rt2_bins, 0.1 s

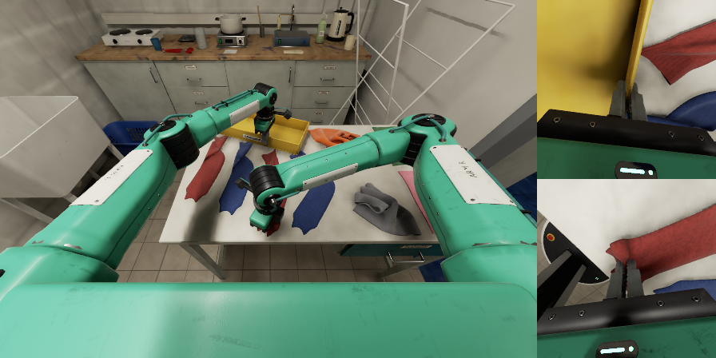R 371 3 892, 1 0 -100, 88 -47 1, 4. L 765 11 895, -1 -1 -100, -93 38 1, 5. Base. Head 0 52. Camera 133 -1 1424, 62 0 -79, 0 -100 0

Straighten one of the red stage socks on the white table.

0 126 129 128 128 128 128 252 128 128 128 128 128 128 255 128 128 128 128 128
